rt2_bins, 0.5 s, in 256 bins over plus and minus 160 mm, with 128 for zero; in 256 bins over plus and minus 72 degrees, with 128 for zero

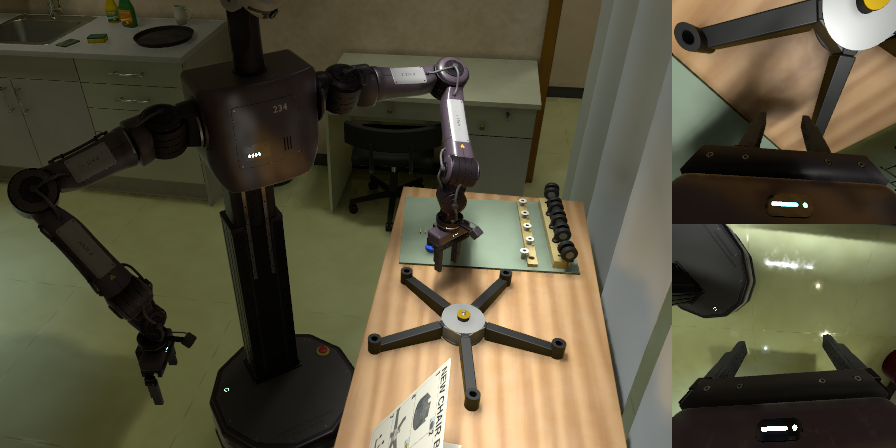R 288 -382 1, 0 0 -100, 87 -50 0, 110. L 336 395 85, 1 0 -100, 15 -99 0, 50. Base. Camera 1361 -419 1127, -74 35 -58, 45 89 -4

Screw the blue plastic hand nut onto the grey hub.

0 128 128 128 128 128 128 0 44 160 119 128 128 160 139 128 128 128
